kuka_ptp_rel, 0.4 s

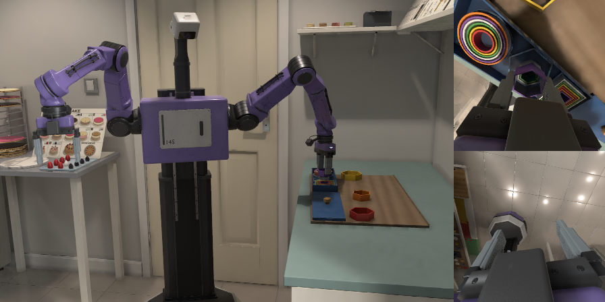R joints 152 -3 -27 85 40 -85 -3, 521 -389 1064, 0 0 -100, 0 -100 0, 94. L joints 143 35 -92 121 74 -53 -28, 18 599 849, 0 -1 -100, 98 20 0, 52. Torso joints 692. Camera 1881 -90 1344, -97 14 -20, 14 99 -2

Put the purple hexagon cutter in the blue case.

L: PTP_REL {A1 0.49, A2 3.31, A3 2.19, A4 -0.80, A5 1.07, A6 3.84, A7 -2.79}
L: GRIP(42.9)
